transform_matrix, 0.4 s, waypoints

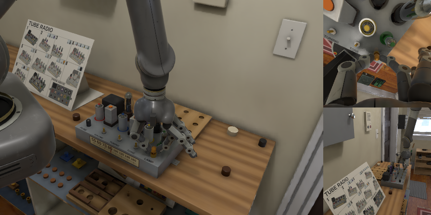R 462 11 87, 4 -4 -100, 74 -67 5, 10, tips 0 -19 175, 30 113 166, 0 15 176, -30 115 165. Base. Camera 53 -463 610, 57 63 -52, 77 -63 7
matrix: 0.668 0.743 0.039 0.462 0.744 -0.667 -0.036 0.011 0.000 0.053 -0.999 0.087; gripper: 0.010; thumb: 0.000 -0.019 0.175; index: 0.030 0.113 0.166; middle: 0.000 0.015 0.176; ring: -0.030 0.115 0.165
base: 0.000 0.000 0.000

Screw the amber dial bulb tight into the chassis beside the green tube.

matrix: 0.998 -0.062 -0.009 0.461 -0.062 -0.997 -0.056 0.010 -0.006 0.056 -0.998 0.087; gripper: 0.000; thumb: 0.000 -0.005 0.169; index: 0.030 0.103 0.173; middle: 0.000 -0.005 0.167; ring: -0.030 0.102 0.173
